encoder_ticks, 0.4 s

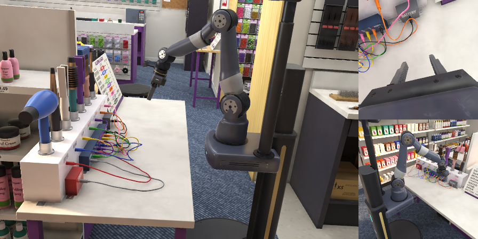R joints 31 20 99 14 45 -40, 460 -193 182, 34 0 -94, 1 -100 0, 59. Torso joints 523. Base. Camera 350 1421 661, -3 -94 -35, -100 0 7
2398,2277,3169,2207,2562,1596,59,523,0,0,2048

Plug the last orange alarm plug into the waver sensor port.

done
